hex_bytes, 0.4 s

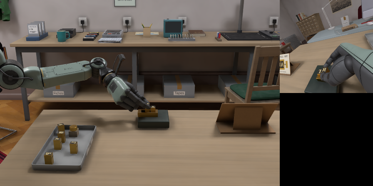R 19 474 1201, 82 57 -4, -4 -1 -100, 7, tips 20 38 148, 22 73 150, 8 54 76, -13 52 68. Base. Camera 550, 0 33 94, 100 1 0

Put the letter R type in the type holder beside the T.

7BC7FA87D800800800FFF800800800800800800800800800800800800800800800
